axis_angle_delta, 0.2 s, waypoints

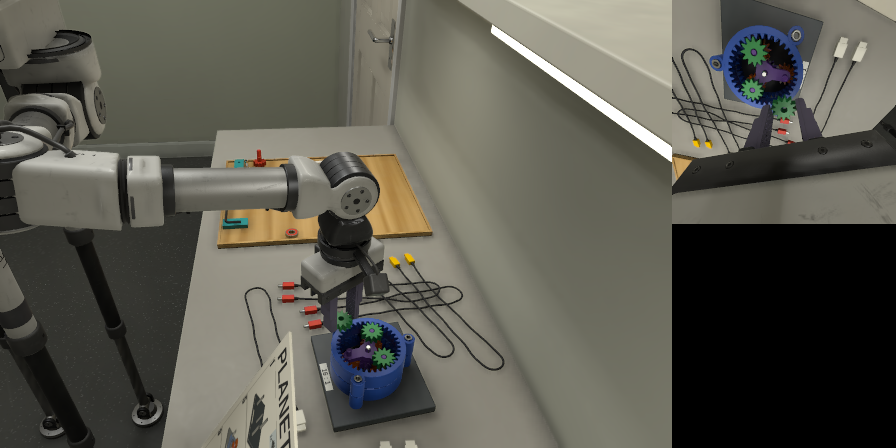R 664 -311 113, 0 0 -100, -84 -55 0, 32. Base. Camera 587 -802 641, 11 80 -59, 99 -12 2

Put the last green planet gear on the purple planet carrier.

position: 1.0 -2.9 -1.8; rotation: -0.63 -0.37 -0.68 0.7; gripper: 2.6
base: 0.0 0.0 0.0
